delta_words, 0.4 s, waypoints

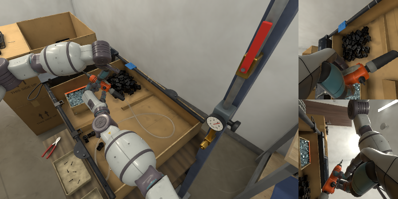R -250 578 610, 13 32 94, -81 -51 29, 15, tips 21 40 153, 30 76 155, 6 76 154. L -285 615 720, -50 85 -17, -17 -28 -94, 33, tips 22 -32 153, 30 -86 155, 6 -86 154. Camera 853, 0 72 69, 100 0 0

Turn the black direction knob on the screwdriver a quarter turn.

R down 12 away 22 tipaway 0 open 1t500500500i500500500m500500499 L up 3 near 1 tipaway 0 close 15t503462486i500525492m500514495
